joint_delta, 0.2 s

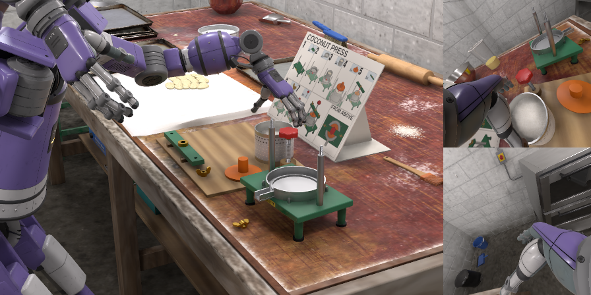R joints 90 131 -28 122 105 -76 114, 302 -458 1324, 72 32 -61, 12 -93 -34, 96, tips 15 -12 123, 21 106 124, 4 106 125, -13 107 122. L joints 62 47 -17 69 71 -78 -44, 563 390 926, -4 3 -100, -78 63 5, 96, tips 15 28 114, 21 -121 114, 4 -122 115, -12 -123 111. Torso joints 462. Base. Camera 482 -1534 1678, -3 92 -40, 100 3 -3

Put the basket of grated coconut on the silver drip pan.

L482491501488497522484500t500500500m500500500 B500500500
